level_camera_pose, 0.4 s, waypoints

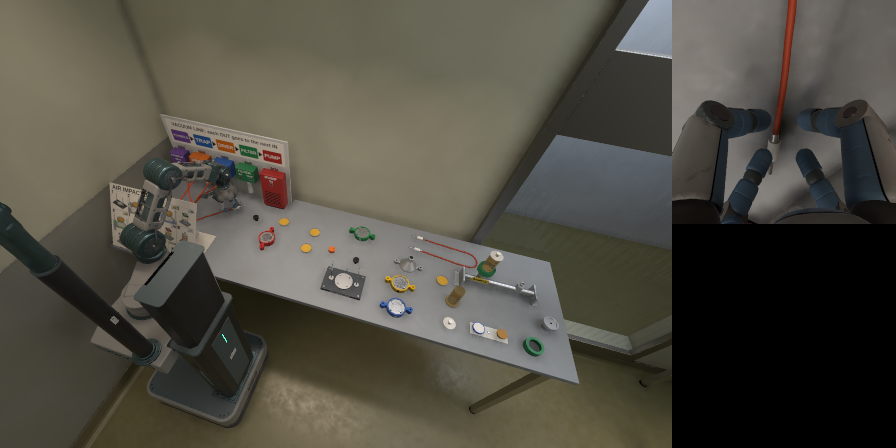R -494 1137 1122, -9 98 19, 18 -17 97, 44, tips 0 -31 158, 32 0 157, 0 32 158, -32 0 158. Base. Camera 1183, 5 75 67, 100 -6 0
R376784531491598519518483597044t500500500i500500500m500500500r500500500 B500500500

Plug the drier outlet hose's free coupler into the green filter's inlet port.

R377791531498599510523490597044i501500500m500499499
